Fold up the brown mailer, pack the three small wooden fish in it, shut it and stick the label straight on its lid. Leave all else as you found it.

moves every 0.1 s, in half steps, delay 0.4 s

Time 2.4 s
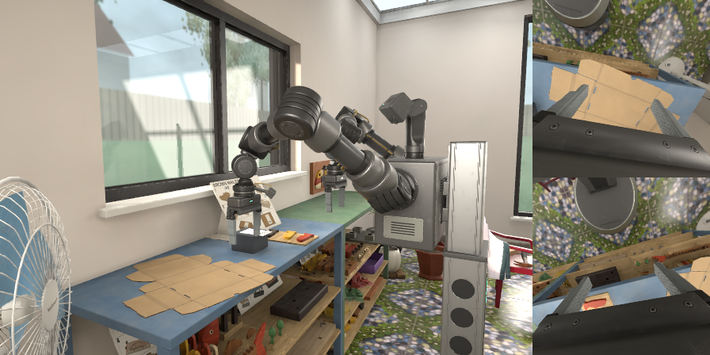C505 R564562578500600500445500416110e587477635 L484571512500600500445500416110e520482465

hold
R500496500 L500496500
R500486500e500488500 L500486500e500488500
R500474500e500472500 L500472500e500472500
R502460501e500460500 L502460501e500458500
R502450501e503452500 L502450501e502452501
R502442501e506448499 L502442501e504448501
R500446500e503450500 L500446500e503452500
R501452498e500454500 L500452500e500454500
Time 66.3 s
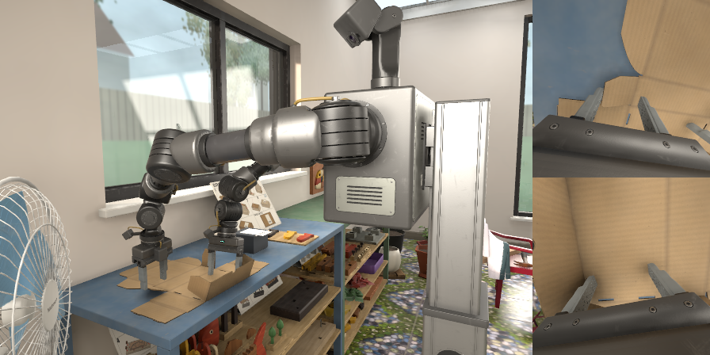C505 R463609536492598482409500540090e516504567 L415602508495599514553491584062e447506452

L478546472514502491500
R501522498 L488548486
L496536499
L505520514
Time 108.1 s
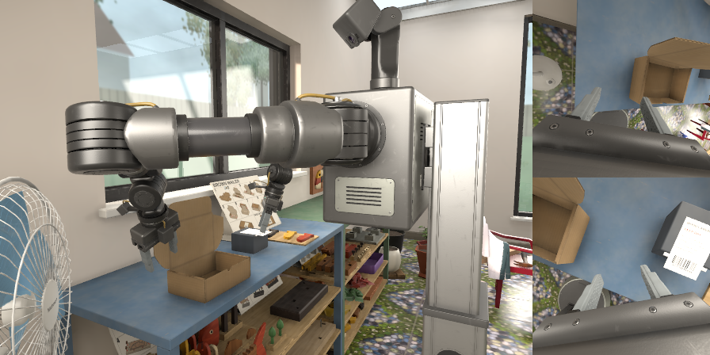C505 R496579579468595499489498599066e568495611 L433573473498589545556464574069e441497382

R575522604501460498500
R574528606501460498500
R574530609501460498500
R575530607501462498500
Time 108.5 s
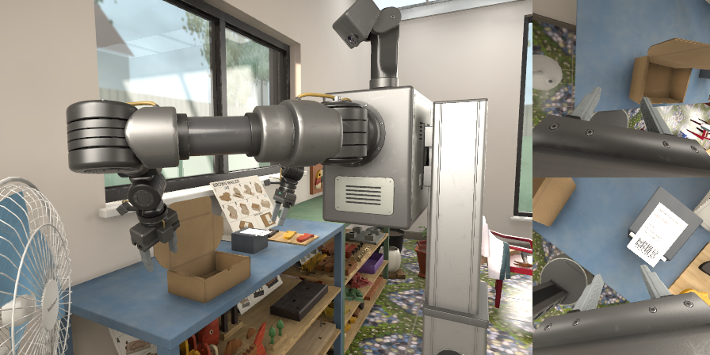C505 R511578601469595491463497593066e590493616 L432573473498589545556464575069e441497382

R574528606501462498500
R574528606501460498500e463500500
R567528598501462498500e444500499
R545516567503476500500e460500498
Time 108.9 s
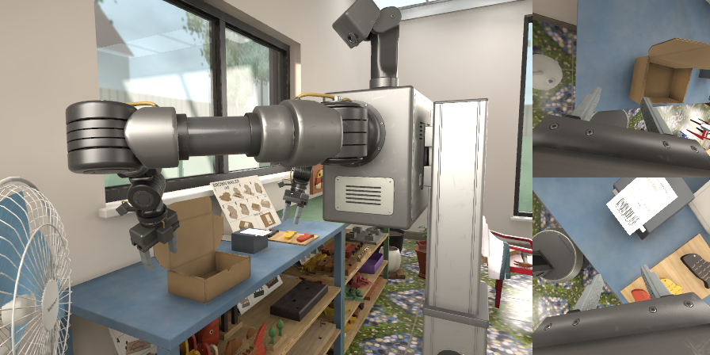C505 R525583622474595483440497580066e599495617 L432573473498589545556464575069e441497382

R519506529503490500500
hold
hold
hold
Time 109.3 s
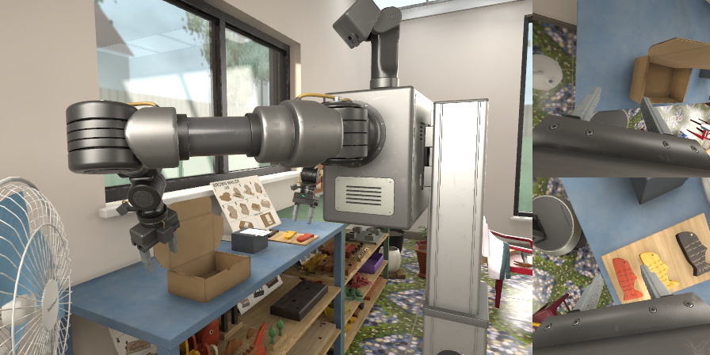C505 R540589643479595477421498562066e593495617 L432573473498589545556464575069e441497382

hold
hold
R503498500
R506496499 L503498500
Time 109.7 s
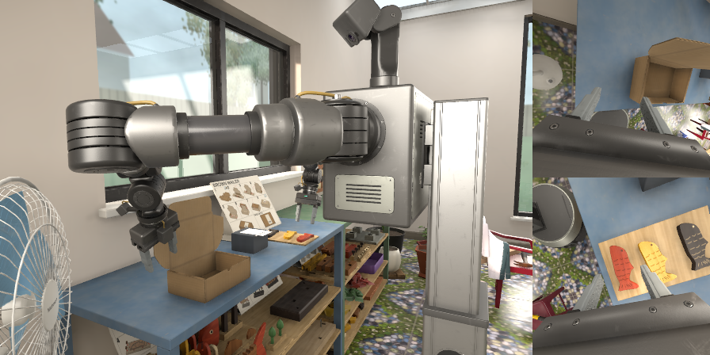C505 R542589647480595477419497558066e591495616 L432573473498589545556464575069e441497382

hold
hold
hold
R496530502498500499500
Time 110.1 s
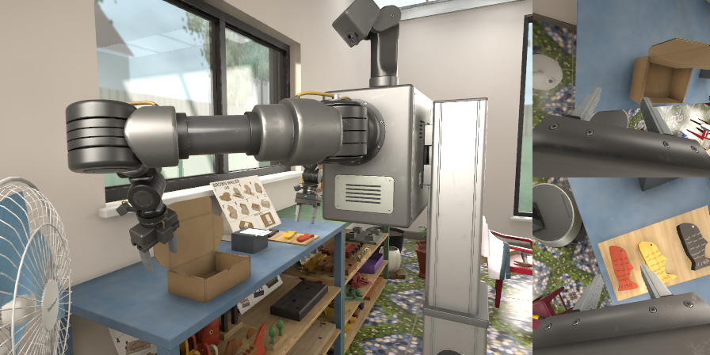C505 R542589647481595477419497558066e591495616 L432573473498589545556464575069e441497382

R495560504496500495500
R496580502
R496578502
R500560500
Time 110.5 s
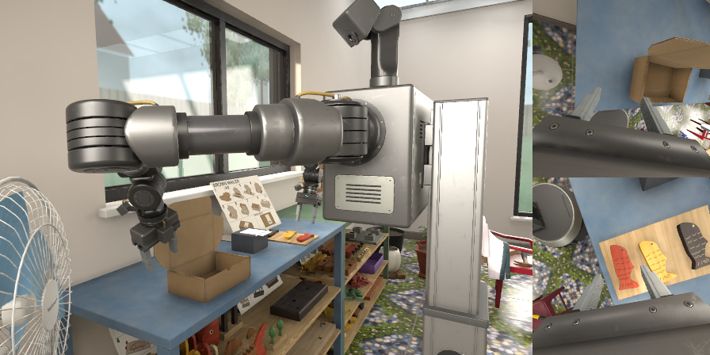C505 R542589647481595477419497558066e591495616 L433573473498589545556464575069e441496382

R501536498 L501498498
R500514500
R500504500500500500467
hold
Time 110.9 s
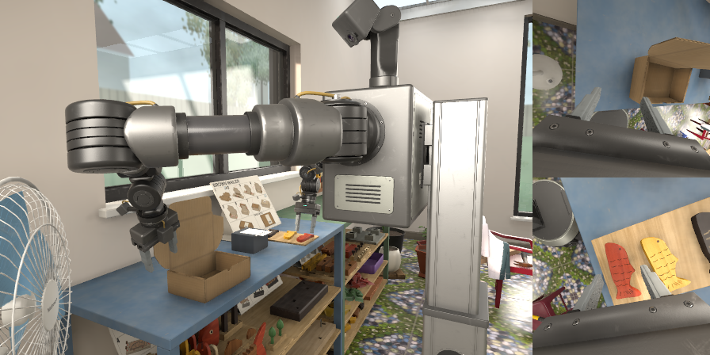C505 R542602647483595475419501558066e583504615 L432573473498589545556464575069e441496382

hold
hold
hold
hold
